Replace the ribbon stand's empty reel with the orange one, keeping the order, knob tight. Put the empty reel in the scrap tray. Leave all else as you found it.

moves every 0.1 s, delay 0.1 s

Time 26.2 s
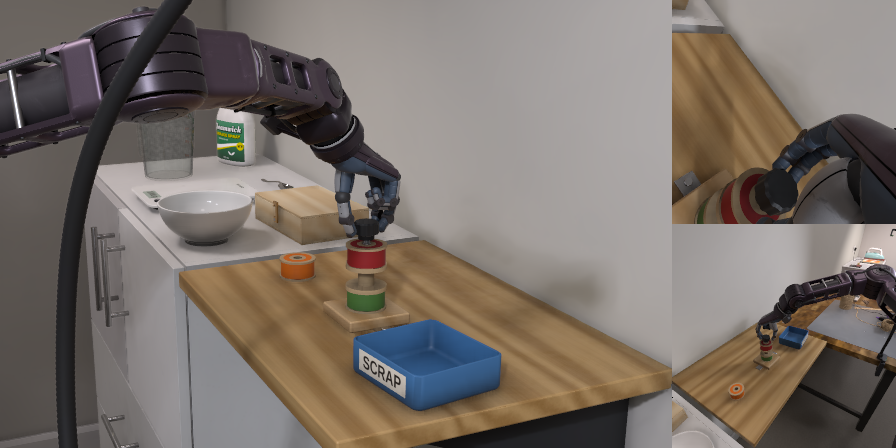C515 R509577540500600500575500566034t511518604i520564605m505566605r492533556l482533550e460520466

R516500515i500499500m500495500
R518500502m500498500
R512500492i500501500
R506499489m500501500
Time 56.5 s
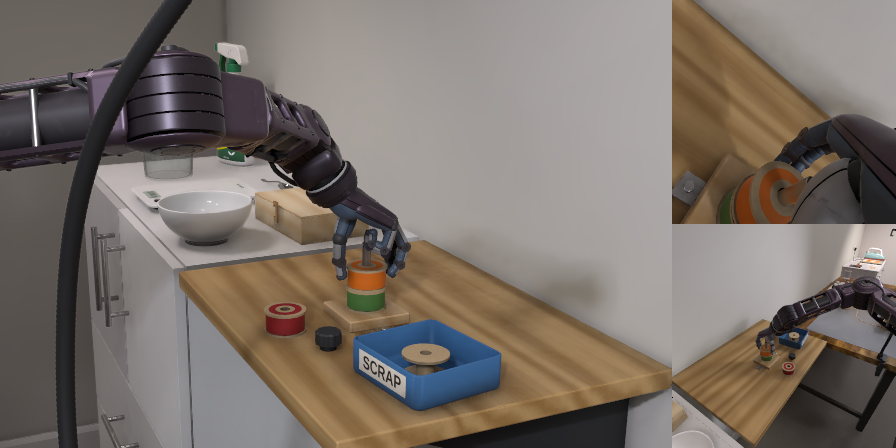C515 R512592541498600501595501532053t513506605i520571605m506572605r492535547l482535543e464530472

Rt500498500r500499506l501498505
R498494500l500500503
R498485500i500501500l500500503
R499472500r500500502l500500501
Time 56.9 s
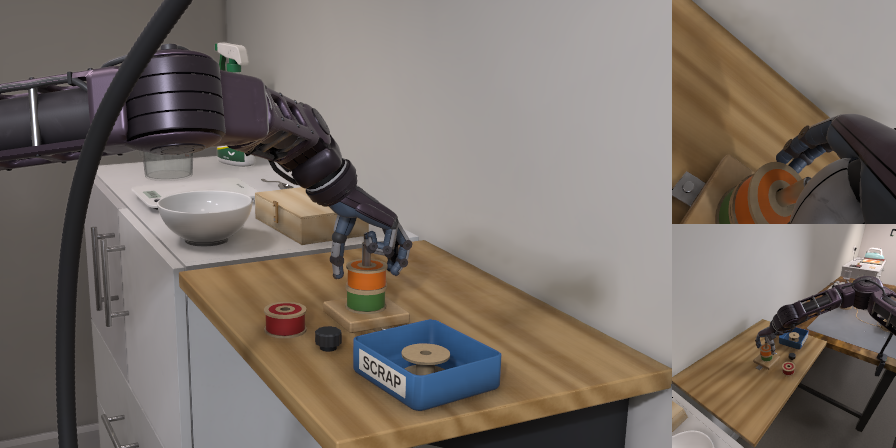C515 R511591540498600501595501532061t513502605i520576605m506576605r492534553l482534548e464529472

R499462501r500500502l500500501
R497459500l500500501
R493464498
R485475494l501499501
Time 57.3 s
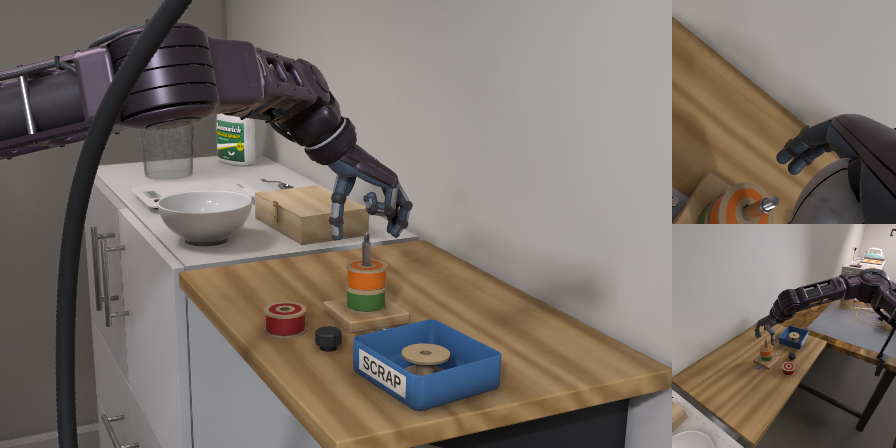C515 R511577540498600501595501532061t513502605i520576605m506576605r492534555l482534549e462523471

R474488490499500499500e491486484
R464499486
R456507482
R456515482
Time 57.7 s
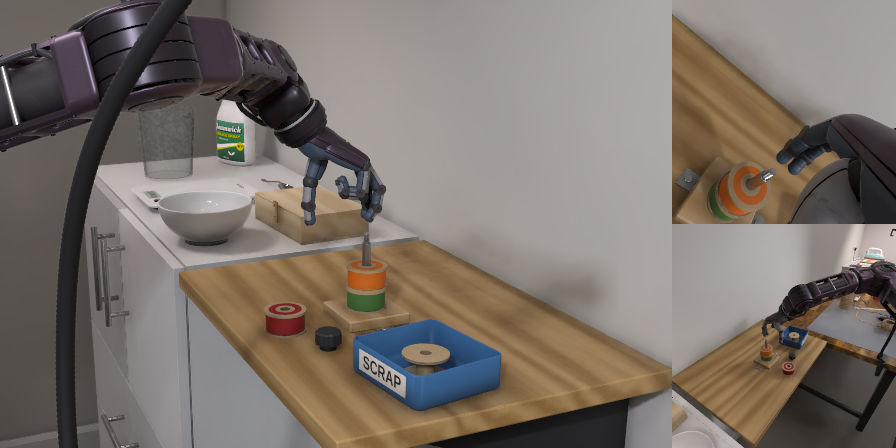C515 R501573536500600501595500532061t513502605i520576605m506576605r492534555l482533550e459518465

R461524484499500500500
R471533490
R482540494
R491539498
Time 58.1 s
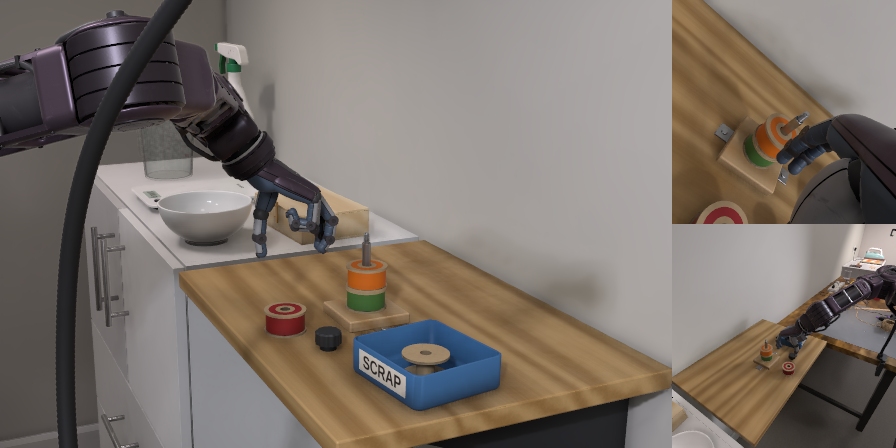C515 R487583530500600500595500532061t513502605i520576605m506576605r492534555l482533550e457521457

R496532499500500500500
R498519500
R499508500
R499502501
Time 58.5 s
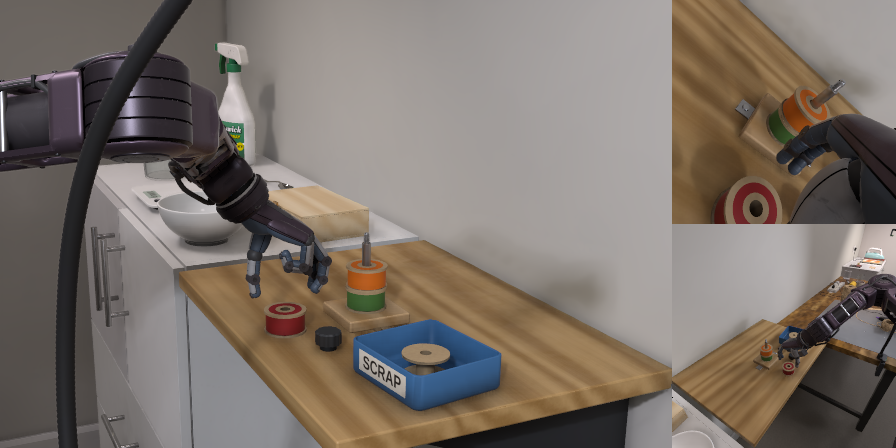C515 R486594529500600500595500532061t513502605i520576605m506576605r492534555l482533550e459528457

hold
hold
R499506501
R499513501
R499517501e503507504
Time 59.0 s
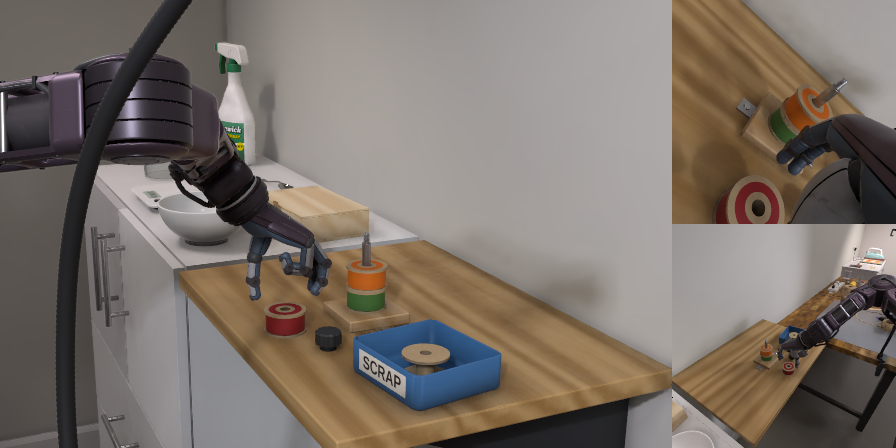C515 R486595529500600500595500532061t513502605i520576605m506576605r492534555l482533550e459529457

R499517501t500504500i500496500m499495500
R499514501
R499510501t500504500i500496500m500495500
R499505501t500504500i500496500m500495500
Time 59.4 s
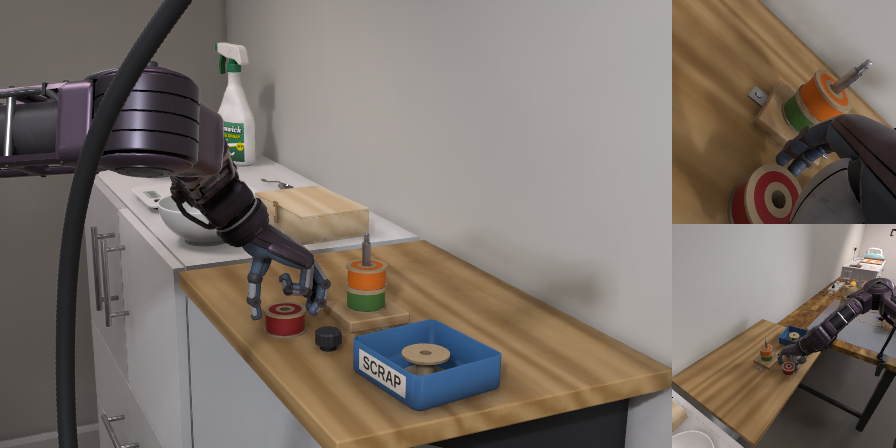C515 R486602530500600500595500532055t513505605i520574605m505573605r492534555l482533550e460532459

Rt500504500i500495500m500495500
Rt500504500m500495500
Rt500504500i500495500m500499500
Rt500499500i500495500
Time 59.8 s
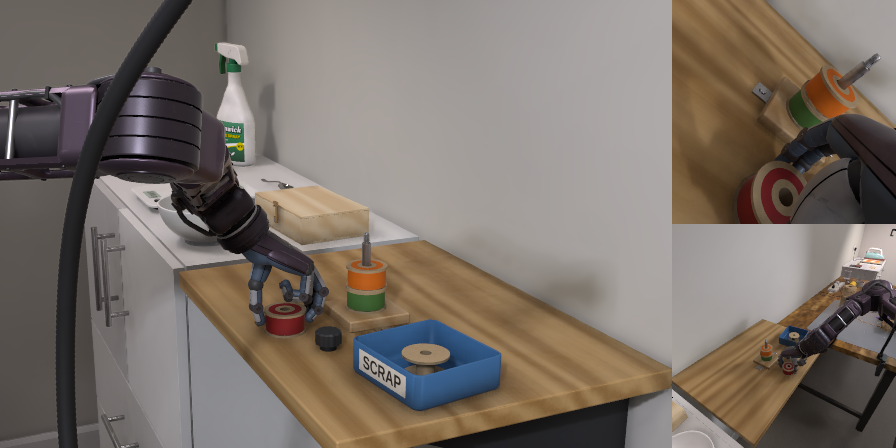C515 R486603530500600500595500532047t513508605i520568605m505568606r492534555l482533550e460533459

Ri500495500m500501500
Rt500504500i500499500m500497500
Rt500511499i499498499m500495499r500500499l500500499
Rt501516498i499496499m500493498r500500497l500500498
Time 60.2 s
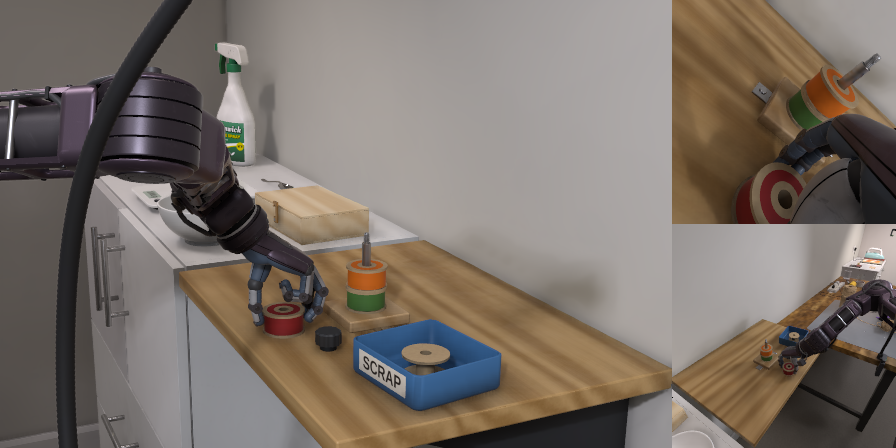C515 R486603530500600500595500532047t513507605i520565606m505568606r492534555l482533550e460533459

Rt501513498
Rt501513499i500493500m500492499l501500498
R499494501m500492499r500500498l501500498
R499485501r500500498
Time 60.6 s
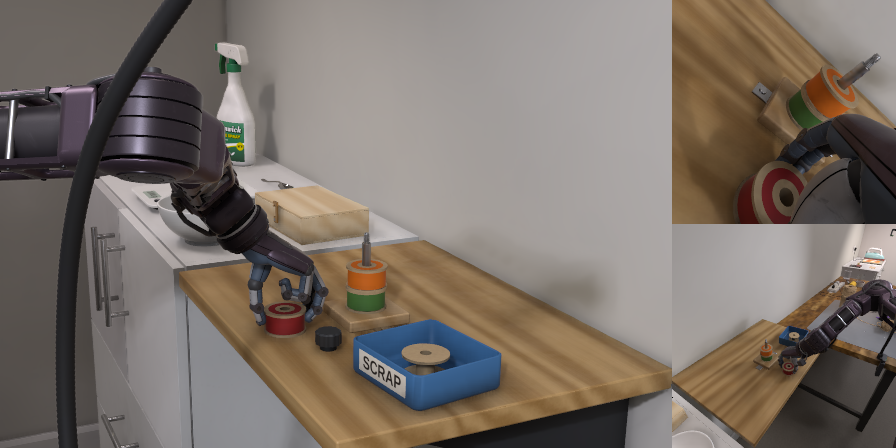C515 R486603530500600500595500532044t513510604i520566605m505567605r492533553l482533548e460533459

R499471500
R499458500i499494499r500500498l500500498
R501448501
R503445503
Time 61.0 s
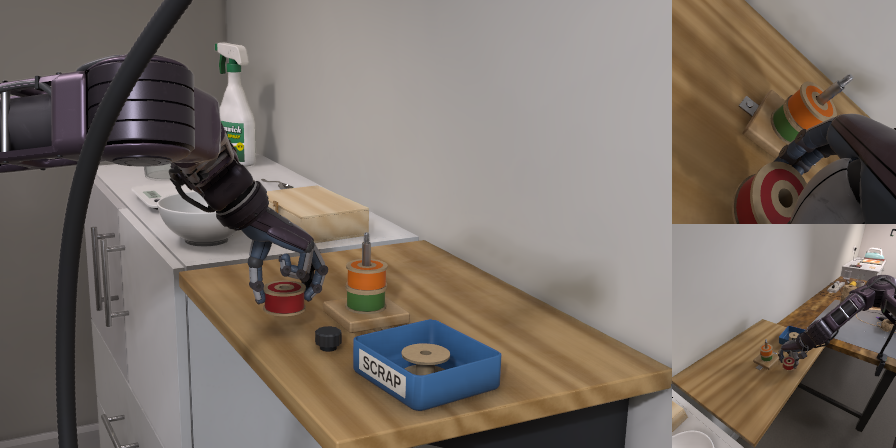C515 R486594529500600500595500532044t513509605i520565606m505567606r492533551l483533546e459528457

R510450506r500501498l500501499e492472502
R520459510
R532470514
R542481519
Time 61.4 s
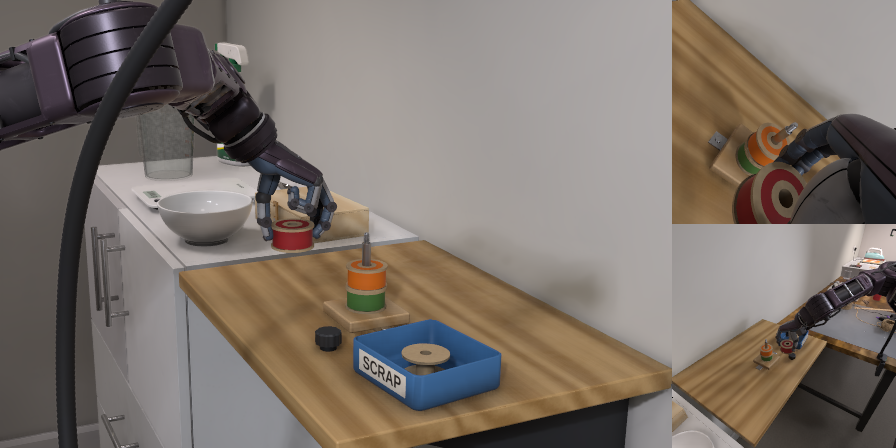C515 R489577531500600500595500532044t513509605i520565605m505566606r492534549l482533544e456518458

R545491519r499501499l500501499
R542498518
R531505514
R518512509
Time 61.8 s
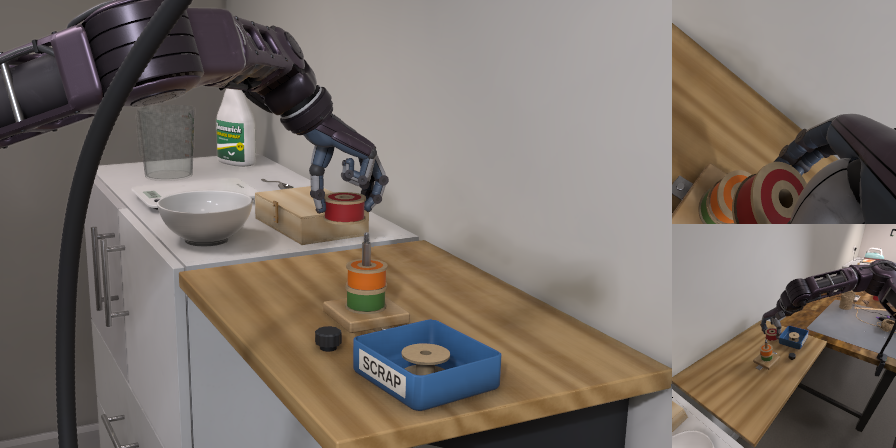C515 R506570538499600500595501532044t513509605i520565605m505566606r491535548l482535543e459517468

R508513504
hold
hold
hold
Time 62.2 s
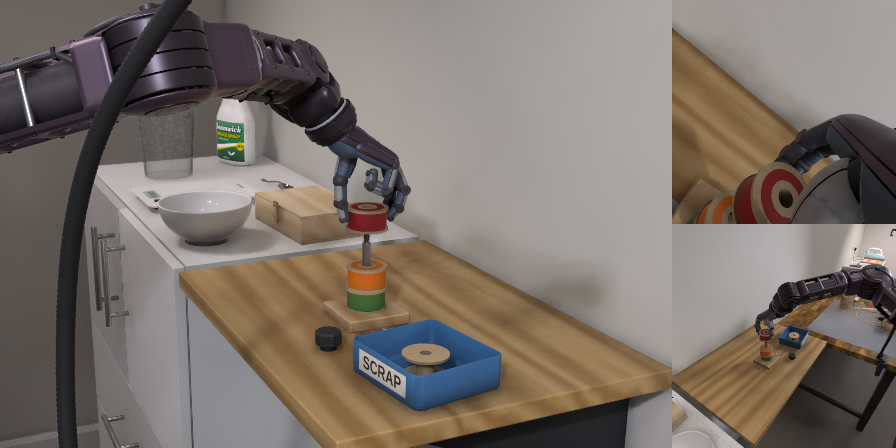C515 R512574540500600500595500532044t513509605i520565605m505566606r491535547l482535543e461520471

R499500501
R499501502499500499500
R499502502
R498503502
R498504501
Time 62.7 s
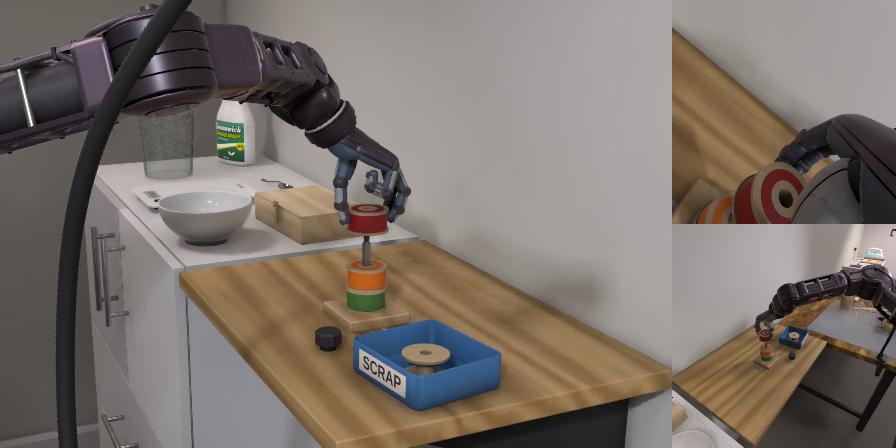C515 R512574541501600499595500532044t513509605i520565605m505566606r491535547l482535543e461521472

R498505501
R499505501
R499505501
R499505501
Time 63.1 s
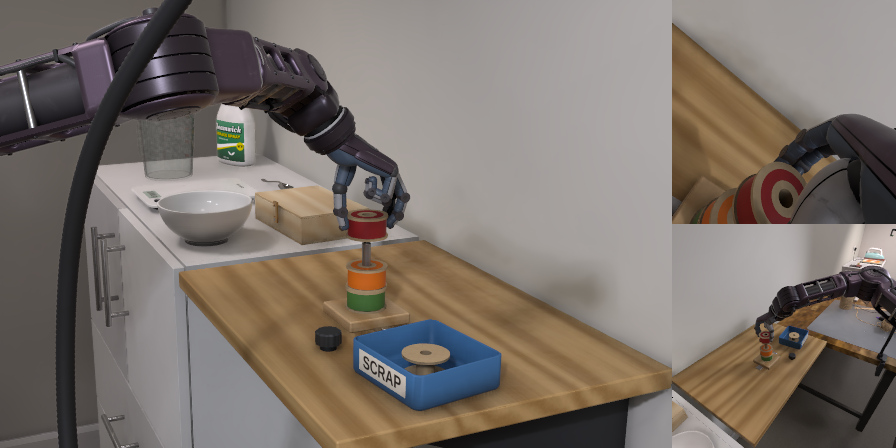C515 R512576541501600499595500532044t513509605i520565605m505566606r491535547l482535543e462521472

R498505500
R498505500
R499504500
R499503501
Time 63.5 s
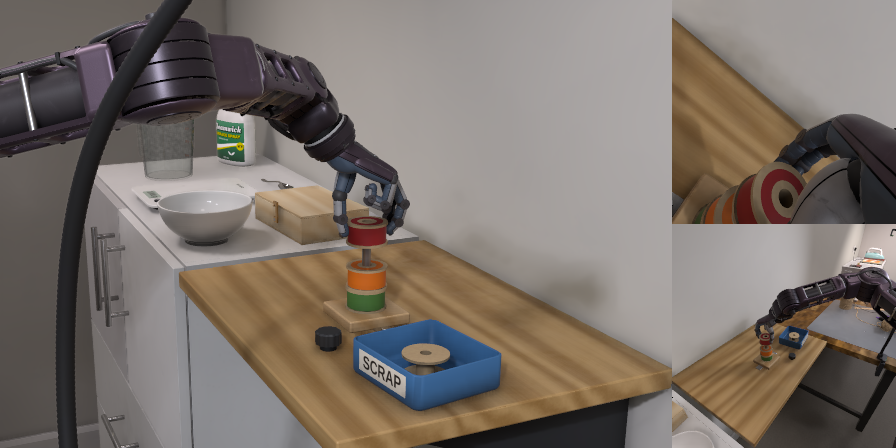C515 R512579541501600499595500532044t513509605i520565605m505566606r491535547l482535543e462523472

hold
hold
hold
R499507501
R499514501
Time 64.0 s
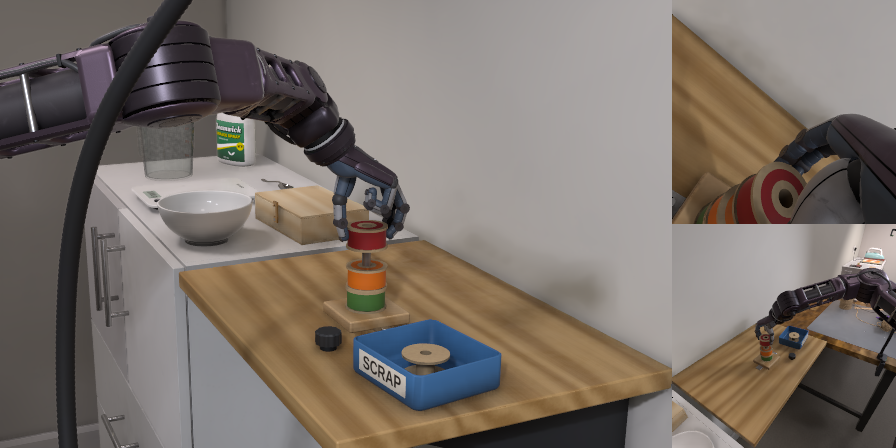C515 R512580541501600499595500532044t513509605i520565605m505566606r491535547l482535543e462523472

R499516501
R499512500t501510499i499496499m500495499r500501500
R499506500t500504500i500499500m500498500e500500501
R499503500t500499500i500501500m500501500r500499500
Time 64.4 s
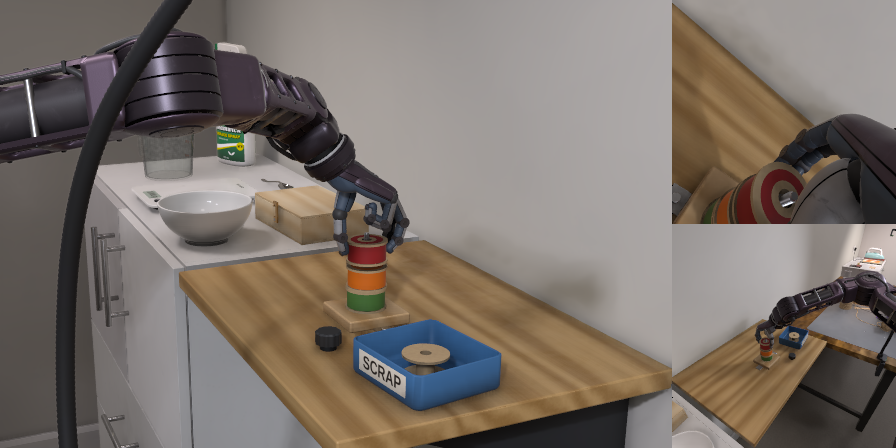C515 R512585541501600499595500532044t513509605i520565605m505566606r491535547l482535543e463526472

Rt500497500i500503500m500503500r500499500
Rt500495500i500505500m500505500
Rt500492500i500510500m500509500r500500503l500499501
Rt500496500i500508500m500507500r500499503l500498505
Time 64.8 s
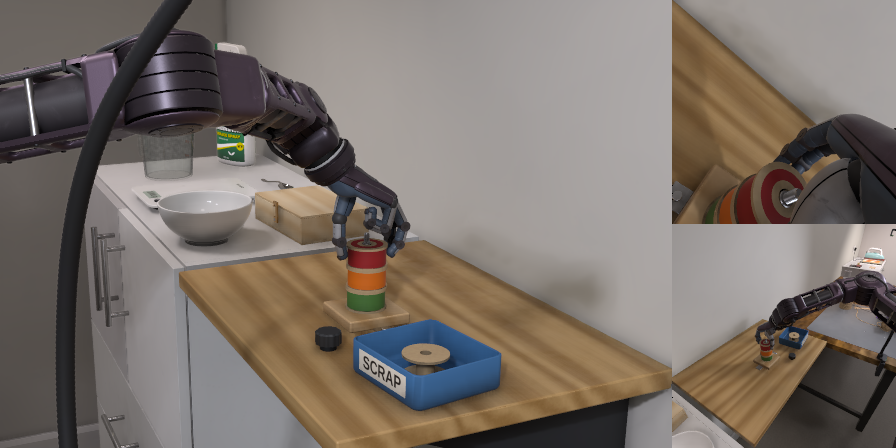C515 R512586541501600499595499532050t513506605i520568605m505569606r491534547l482535543e463525473

Rt500499500r500501504l500499504
R499493501i500501500r500500505
R498483501l500500501
R498473500t500510500i500491500m500495500r500499504l501499503
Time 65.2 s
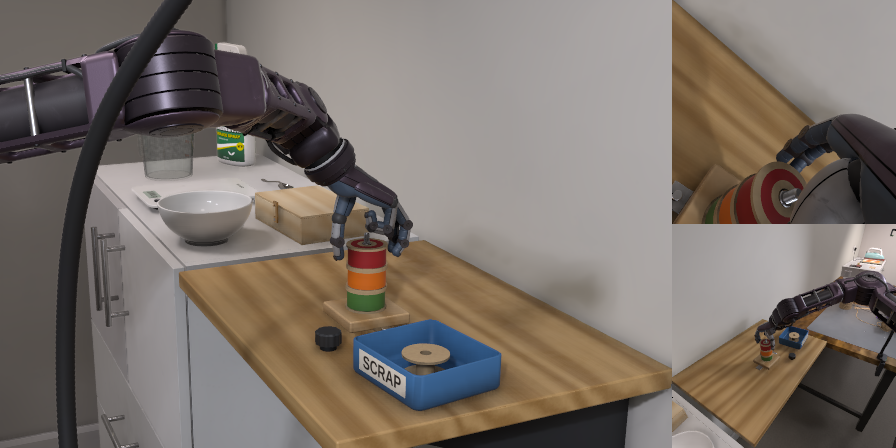C515 R512586541501600499595500532062t513502605i520576605m505576606r492534551l482533547e463525473

R497467497i500490500
R494471489t500504500i500496500m500495500r500500501
R488483478t500503500i500497500m500495500
R483497466t499500500i500499500m500499500
